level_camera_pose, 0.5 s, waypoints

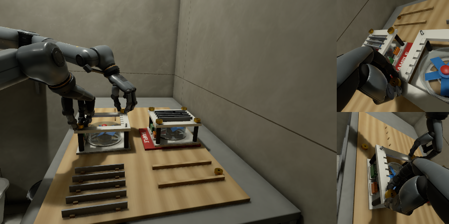R -261 236 561, 1 100 -1, 31 0 95, 15, tips 16 31 124, 25 62 125, 6 63 124, -13 41 57. L -162 237 737, 0 100 2, -95 -1 31, 15, tips 17 -30 123, 25 -62 125, 6 -61 124, -13 -41 58. Base. Camera 1171, 2 31 95, 100 -7 0
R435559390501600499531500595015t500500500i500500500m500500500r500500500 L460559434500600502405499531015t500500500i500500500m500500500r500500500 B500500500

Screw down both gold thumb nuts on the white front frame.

R435559391502600498593499536001t501505499i500498500m500498500 L460559434500600502463499593001t500497500i500502500m500503499r500500499
